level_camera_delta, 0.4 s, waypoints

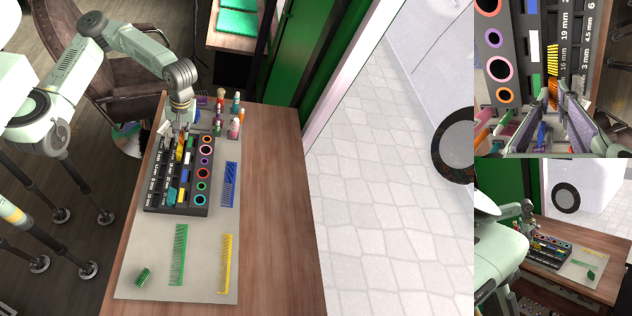R -77 702 566, 0 100 0, -100 0 3, 13. Base. Camera 798, 13 81 57, 99 -16 0

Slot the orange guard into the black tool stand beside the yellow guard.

R500507500500500500495 B500500500
